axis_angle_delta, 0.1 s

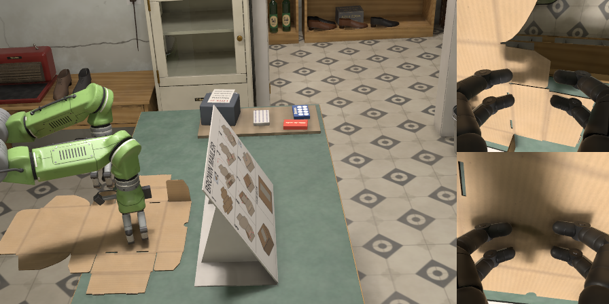R 561 -13 1, 1 1 -100, -24 97 1, 46, tips 18 -31 131, 18 31 131, -18 31 131, -18 -31 131. L 452 178 33, 1 -21 -98, 0 98 -21, 46, tips 18 31 131, 18 -31 130, -18 -31 130, -18 31 131. Base. Camera 897 -1301 949, -5 87 -49, 100 3 -6

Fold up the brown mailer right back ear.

right position: -0.4 -0.2 -1.4; rotation: 0.37 0.93 -0.01 0.8; gripper: 5.4; thumb: 0.0 -0.3 0.3; index: 0.0 0.5 0.3; middle: 0.0 0.0 0.0; ring: 0.0 -0.5 0.4
left position: 0.0 0.1 -1.9; rotation: -0.02 0.99 -0.12 0.7; gripper: 4.6; thumb: 0.0 0.0 0.0; index: 0.0 0.0 0.0; middle: 0.0 0.0 0.0; ring: 0.0 0.0 0.0
base: 0.0 0.0 0.0
